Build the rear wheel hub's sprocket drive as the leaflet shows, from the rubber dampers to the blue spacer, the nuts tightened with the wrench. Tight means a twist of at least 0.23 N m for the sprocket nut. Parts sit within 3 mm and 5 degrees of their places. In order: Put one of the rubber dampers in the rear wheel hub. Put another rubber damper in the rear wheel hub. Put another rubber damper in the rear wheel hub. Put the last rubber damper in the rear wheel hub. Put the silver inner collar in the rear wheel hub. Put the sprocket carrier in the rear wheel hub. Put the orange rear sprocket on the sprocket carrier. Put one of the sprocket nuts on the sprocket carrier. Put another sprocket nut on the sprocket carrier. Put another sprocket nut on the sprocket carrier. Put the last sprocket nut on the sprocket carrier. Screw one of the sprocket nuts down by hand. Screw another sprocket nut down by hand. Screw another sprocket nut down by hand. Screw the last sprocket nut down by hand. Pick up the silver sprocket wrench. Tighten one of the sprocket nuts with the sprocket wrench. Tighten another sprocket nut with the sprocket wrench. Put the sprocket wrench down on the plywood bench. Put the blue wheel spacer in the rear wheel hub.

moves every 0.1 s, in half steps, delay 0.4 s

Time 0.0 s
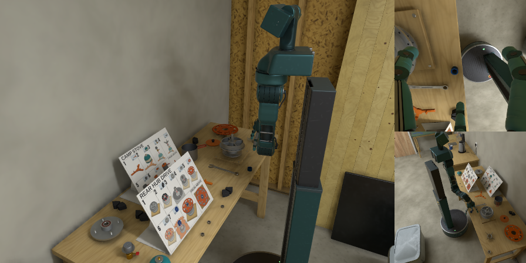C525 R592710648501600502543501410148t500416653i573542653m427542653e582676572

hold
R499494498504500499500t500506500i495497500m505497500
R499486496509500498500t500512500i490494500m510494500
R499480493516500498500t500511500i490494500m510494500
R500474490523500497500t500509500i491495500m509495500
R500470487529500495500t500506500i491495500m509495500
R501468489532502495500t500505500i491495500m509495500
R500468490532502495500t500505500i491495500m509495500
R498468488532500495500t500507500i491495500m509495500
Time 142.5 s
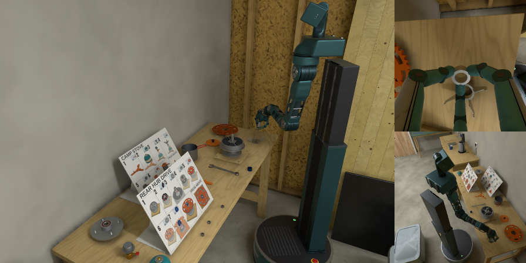C525 R609727745491592539554537424024t500481651i519511651m482510651e636679645

R435466427512470502500
R437462427506468500500
R436460429501468497500
R434456435495468493500
R433456437490468491500
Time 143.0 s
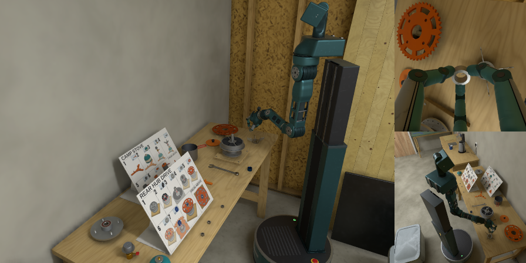C525 R590718728476583550570551449024t500481650i519511651m482510651e639680628

R436458440486470486500
R441460442482472484500m538479469
R447466446482474482500i463479470m538479469
R452470448481474480500m539479469
R459472448480476478500m539479469
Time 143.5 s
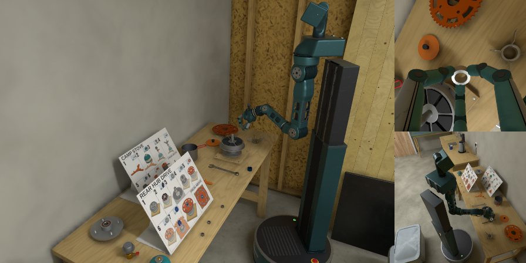C525 R572707709469587538585543470024t500481650i519511651m482510651e639680628

R463476448480478478500t500528483m539479469
R466482449480480478500m539479469
R468488450481480475500m539480469
R472498453484482476500m539480469
R477510460485484480500m539480469
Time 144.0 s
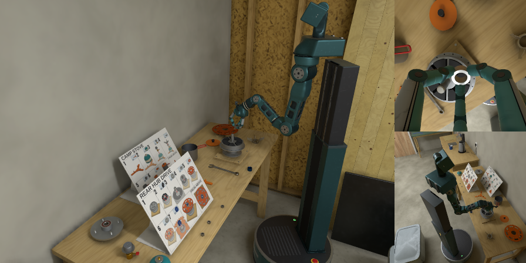C525 R559699693481597517597522487024t500481651i519511651m482510651e628679640

R486522471489488485500m539480469
R491526484494494492500m539480469
R498518494m539480469
Rm539480469
Rm539480469
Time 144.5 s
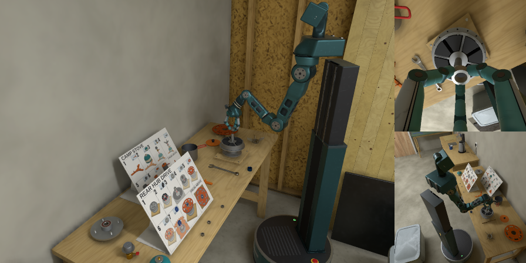C525 R553700681499600501600501501024t500481651i519511651m482510651e617676646

R500500500m539480469
R499500498498500501500i462479470m539480469
R499502498i462479470m539480469
R500504500i462479470m539480469
R502506499i462479470m539480469
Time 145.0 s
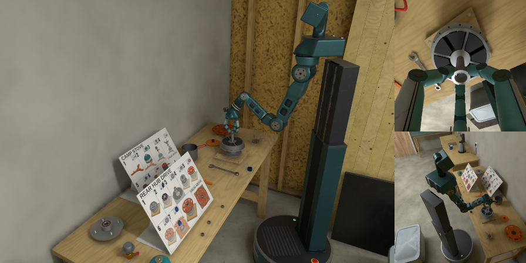C525 R553703681500600500600500501024t500481651i519511651m482510651e617676645

R502508499i462479470m539480469
R500510500i462479470m539480469
R500510500i462479470m539480469
R500510500i462479470m539480469
R500510500i462479470m539480469
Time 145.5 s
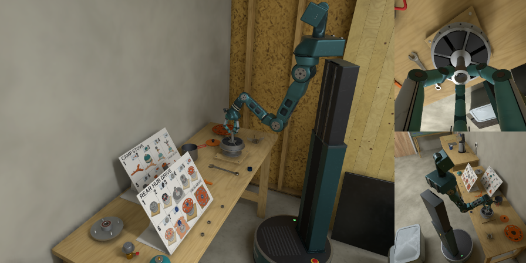C525 R553704680500600500600500501024t500481651i519511651m482510651e618676645

R500510500i462479470m539480469
R500510500i462480470m539480469
R500510500i462480470m539480469
R500510500i462480470m539480469
R499510498i462480470m539480469
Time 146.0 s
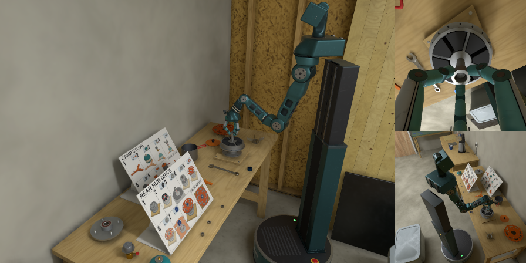C525 R553707681500600500600500501024t500481651i519511651m482510651e619676644

R499510498i462480470m539480469
R500510500i462480470m539480469
R500510500i462480470m539480469
R500510500i462480470m539480469
R500510500i462480470m539481469
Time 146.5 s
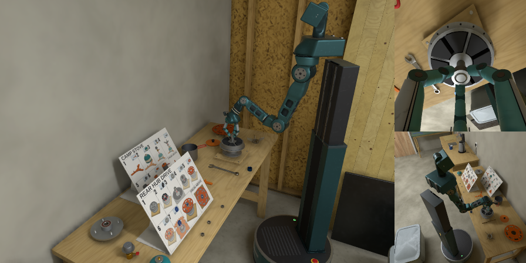C525 R553710680500600500600500501024t500481651i519511651m482510651e619677644

R500510500i462480470m539481469
R500510500i462480470m539481469
R500510500i462480470m539481468
R500510500i462480470m540481468
R500510500i462480470m540481468
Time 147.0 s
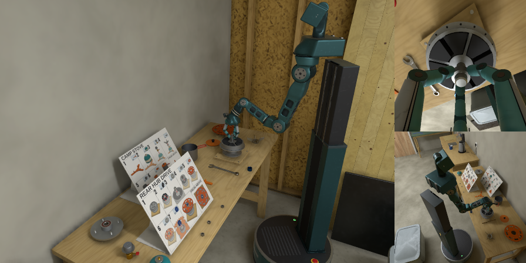C525 R553713680500600500600500501024t500481651i519511651m482510651e620677643

R500510500i462480470m540481468
R502510499i462480470m540481468
R500510500i462480470m540481468
R500510500i462480470m540481468
R500510500i462480470m540481468
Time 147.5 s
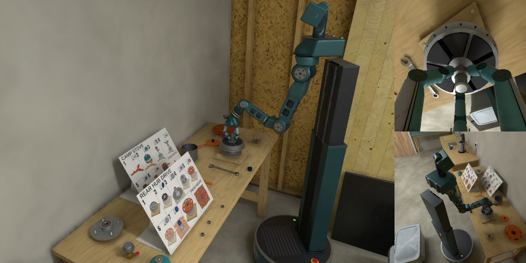C525 R553716680500600500600500501024t500481651i519511651m482510651e621677643

Ri462480470m540481468
Ri462480470m540481468
Ri462480470m540481468
Ri462480470m540481469
Rt500522489i469484480m532485479
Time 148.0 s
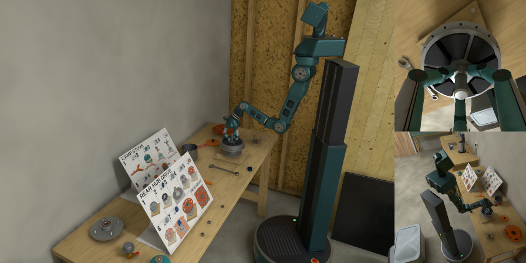C525 R553719680500600500600500501024t500481651i519511651m482510651e621677642

Rt500508497i488494495m512494495
Rt500499500i500500501m500500501
Rt500499500i501500500m499500500
Rt500499499i501501499m499501499
Rt500499499i501501499m499501499
Rt500499499
Rt500499500
hold
